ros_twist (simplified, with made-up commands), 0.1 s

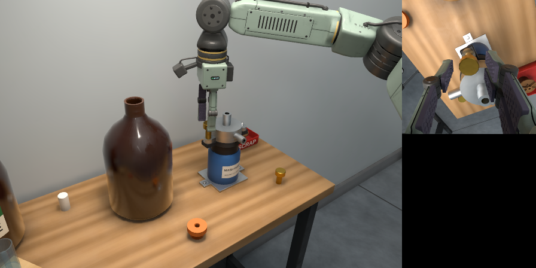R 730 224 198, 0 0 -100, 99 -17 0, 44. Base. Camera 50 493 584, 81 -30 -51, -33 -94 3

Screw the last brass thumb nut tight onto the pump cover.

twist: {linear: {x: -0.042, y: -0.082, z: 0.126}, angular: {x: 0.00, y: 0.00, z: 0.63}}
gripper: {position: 0.044}
cmd_vel: {linear: {x: 0.000, y: 0.000}, angular: {z: 0.00}}
